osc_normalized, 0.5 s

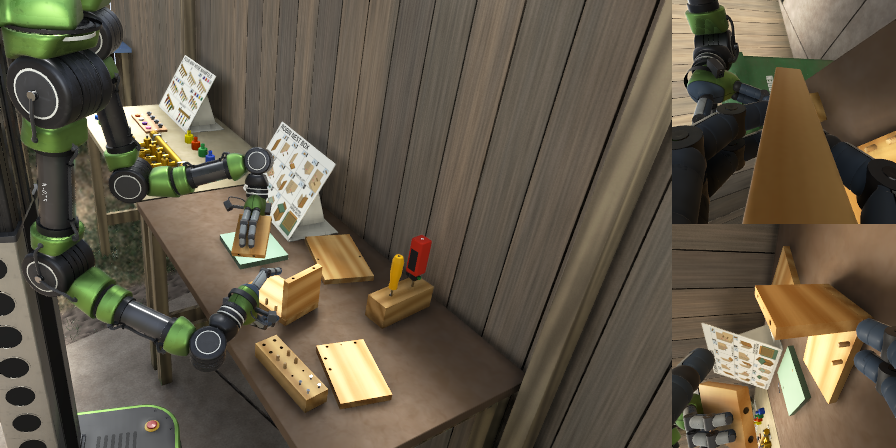R 468 -183 1008, 68 66 -32, -14 -32 -94, 96, tips 0 -57 145, 12 56 146, -12 56 147. L 430 -7 1040, -26 -84 -48, 19 44 -88, 12, tips 0 14 144, 12 -15 146, -12 -15 146. Base. Camera 257 -1195 1781, 28 83 -48, 96 -26 11

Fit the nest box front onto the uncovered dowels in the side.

[0.000, 0.000, 0.000, 0.000, 0.000, 0.000, -0.53, 0.000, 0.000, 0.000, 0.000, 0.000, 0.000, 0.000, 0.000, 0.000, 0.130, -0.052, -0.251, 0.602, -0.448, -0.362, 1.00, 0.000, 0.000, 0.000, 0.000, 0.000, 0.000, 0.000, 0.000, 0.000, 0.000, 0.000, 0.000]
